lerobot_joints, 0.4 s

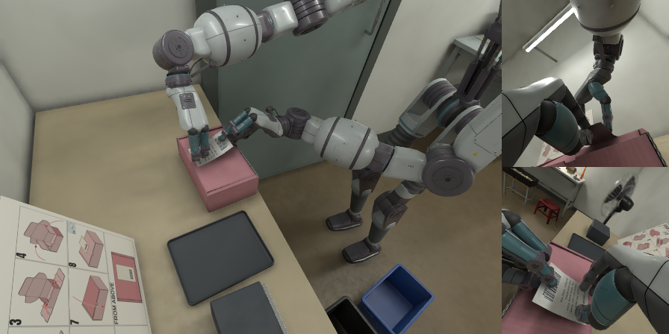R joints 72 11 -49 45 83 -77 -72, 835 -5 912, -1 3 -100, -3 100 3, 26, tips 21 35 153, 30 81 154, 6 81 154. L joints 30 6 -48 82 -88 -65 105, 754 -20 913, 91 20 -38, -33 -24 -91, 0, tips 22 -50 151, 25 -66 153, 9 -56 79. Torso joints 551. Base. Camera 892 565 1474, -24 -62 -75, -96 28 7
{"right_j1.pos": 71.7, "right_j2.pos": 10.8, "right_j3.pos": -49.5, "right_j4.pos": 44.8, "right_j5.pos": 82.8, "right_j6.pos": -77.5, "right_j7.pos": -72.4, "right_grip.pos": 22, "right_thumb_x.pos": 21.5, "right_thumb_y.pos": 34.6, "right_thumb_z.pos": 152.7, "right_index_x.pos": 29.9, "right_index_y.pos": 80.9, "right_index_z.pos": 154.2, "right_middle_x.pos": 5.8, "right_middle_y.pos": 81.5, "right_middle_z.pos": 154.4, "left_j1.pos": 29.5, "left_j2.pos": 6.4, "left_j3.pos": -48.1, "left_j4.pos": 82.4, "left_j5.pos": -87.9, "left_j6.pos": -64.8, "left_j7.pos": 105.5, "left_grip.pos": 0, "left_thumb_x.pos": 21.9, "left_thumb_y.pos": -49.7, "left_thumb_z.pos": 151.2, "left_index_x.pos": 25.1, "left_index_y.pos": -65.9, "left_index_z.pos": 153.3, "left_middle_x.pos": 8.7, "left_middle_y.pos": -56.2, "left_middle_z.pos": 78.8, "t1.pos": 551.0, "forward.pos": 0.0, "left.pos": 0.0, "turn_left.pos": 0.0}

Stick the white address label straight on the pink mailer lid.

{"right_j1.pos": 71.1, "right_j2.pos": 9.9, "right_j3.pos": -49.4, "right_j4.pos": 42.3, "right_j5.pos": 82.4, "right_j6.pos": -76.4, "right_j7.pos": -74.4, "right_grip.pos": 22, "right_thumb_x.pos": 21.7, "right_thumb_y.pos": 34.6, "right_thumb_z.pos": 152.7, "right_index_x.pos": 29.9, "right_index_y.pos": 81.2, "right_index_z.pos": 154.0, "right_middle_x.pos": 5.8, "right_middle_y.pos": 81.5, "right_middle_z.pos": 154.4, "left_j1.pos": 29.6, "left_j2.pos": 6.4, "left_j3.pos": -48.0, "left_j4.pos": 82.2, "left_j5.pos": -87.9, "left_j6.pos": -64.7, "left_j7.pos": 105.6, "left_grip.pos": 0, "left_thumb_x.pos": 22.5, "left_thumb_y.pos": -55.1, "left_thumb_z.pos": 149.6, "left_index_x.pos": 26.1, "left_index_y.pos": -59.5, "left_index_z.pos": 150.9, "left_middle_x.pos": 8.7, "left_middle_y.pos": -55.7, "left_middle_z.pos": 78.8, "t1.pos": 550.7, "forward.pos": 0.0, "left.pos": 0.1, "turn_left.pos": 0.0}
